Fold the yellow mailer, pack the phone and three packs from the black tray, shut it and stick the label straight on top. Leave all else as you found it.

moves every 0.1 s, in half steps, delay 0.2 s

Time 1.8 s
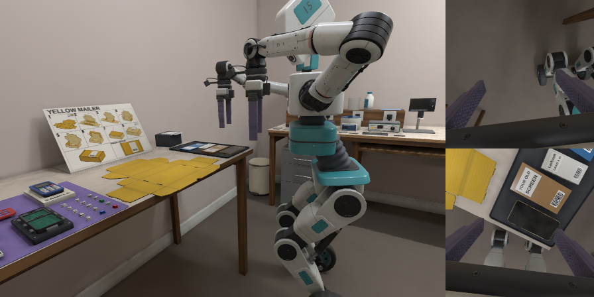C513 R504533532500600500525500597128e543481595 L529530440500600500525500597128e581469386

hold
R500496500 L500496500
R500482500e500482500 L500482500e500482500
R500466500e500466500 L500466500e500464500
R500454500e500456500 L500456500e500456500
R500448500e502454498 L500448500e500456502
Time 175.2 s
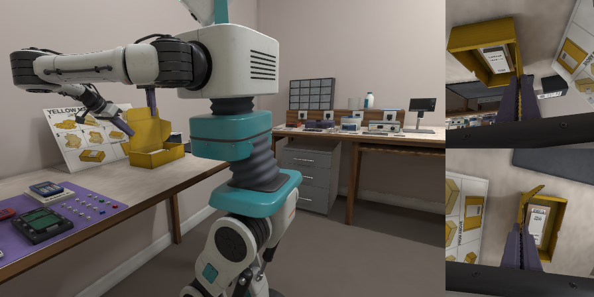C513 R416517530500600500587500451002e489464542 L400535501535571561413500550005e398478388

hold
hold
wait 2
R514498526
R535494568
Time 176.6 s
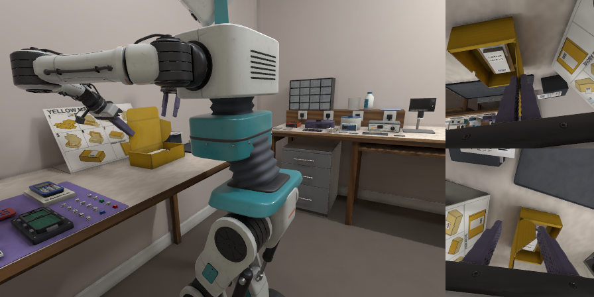C513 R429522558480592466591504459064e512475558 L400535501535571561413500550005e398478388

R482548451473490526500
R491522475488496511500
hold
R500500498
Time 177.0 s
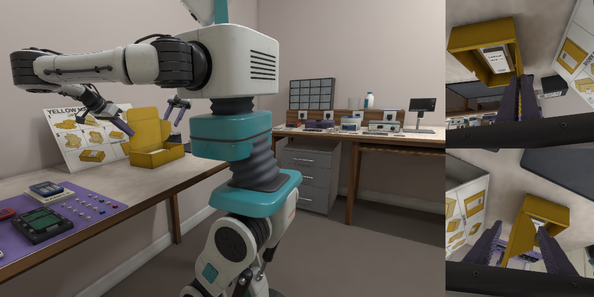C513 R428533554466572439593514465064e517489558 L400535501536571561413500550005e398478388

hold
hold
hold
R492498493500498500500
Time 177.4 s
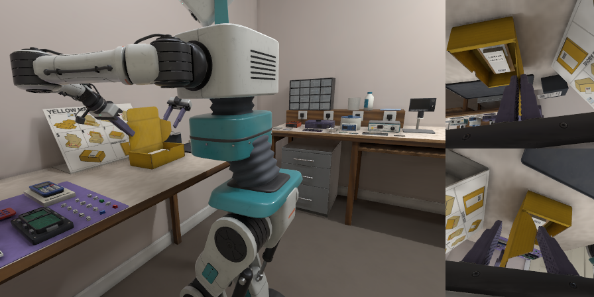C513 R428533553466571438593515465064e517490558 L400535501535571561413500550005e398478388

R485498487500496502500
R484500483500498500500
R490502482499504496500
R501504475496510491500
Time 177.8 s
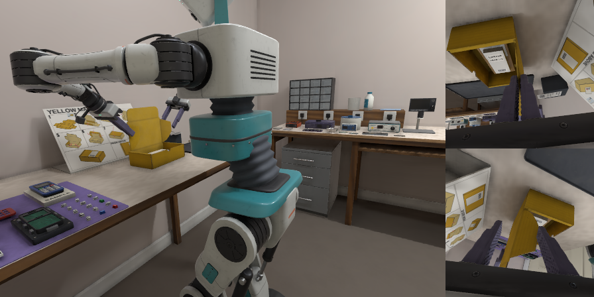C513 R426533551466571438593515467064e515489558 L400535501536571561413500550005e398478388

R510506469493516487500
R507506466491518486500
R499506465491516486500
R487504468494508491500
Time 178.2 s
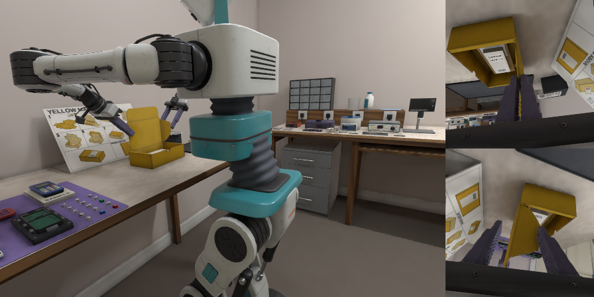C513 R426534545466571438590507458064e518490559 L400535501535571561413500550005e398478388

R482502473
R486500482
hold
hold
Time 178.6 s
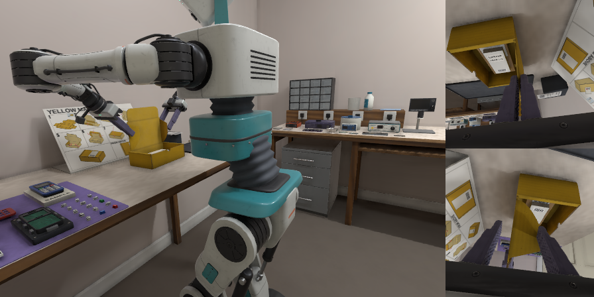C513 R424535539467571438588500453064e518492558 L400535501535571561413500550005e398478388

R500500500500502500462
hold
R500500500
hold
